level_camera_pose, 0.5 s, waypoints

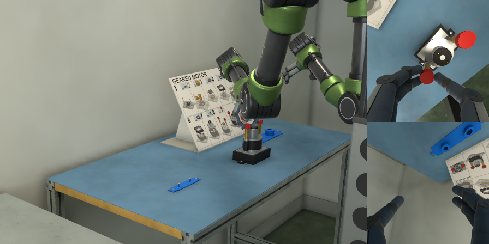R 460 384 2045, -13 68 72, -97 7 -24, 89, tips 0 -54 145, 12 53 147, -12 53 147. L 234 508 1791, 0 100 -1, 100 0 -2, 20, tips 0 20 144, 12 -18 147, -12 -17 146. Base. Camera 646, 0 27 96, 100 -1 0
R615596761487568572403507476089t500500500i500500500m500500500 L559627698500600499600500498020t500500500i500500500m500500500 B500500500

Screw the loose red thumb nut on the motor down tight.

R615596761487568572403507476090 L558627698500600500595500533016t500496502i500502500m500499501
